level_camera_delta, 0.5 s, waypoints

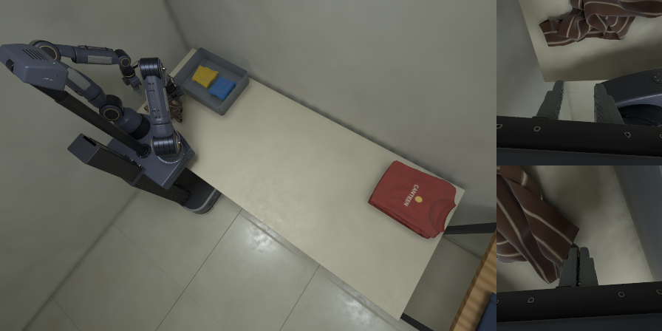R -620 1261 867, 0 100 0, 86 0 51, 2. L -811 1089 851, -18 96 -19, 71 0 -70, 40. Base. Camera 1341, -12 94 31, 99 13 0

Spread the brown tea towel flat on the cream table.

R509432485504518499499 L500500500
